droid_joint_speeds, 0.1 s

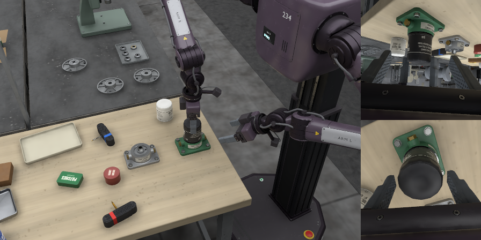R joints 99 28 -128 115 -56 -6 -164, 371 -120 916, 0 -1 -100, 40 92 0, 78. L joints -12 53 -55 131 1 -27 20, 290 -2 932, 46 -67 -59, 82 57 0, 88. Torso joints 831. Base. Camera 859 814 1859, -32 -68 -66, -89 45 -3

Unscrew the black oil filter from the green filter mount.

[-0.02, 0.02, 0.02, -0.03, -0.01, 0.00, 0.11, 0.23, 0.01, -0.01, 0.00, -0.01, -0.02, -0.01, 0.02, 0.20, -0.001, 0.000, 0.000, 0.00]
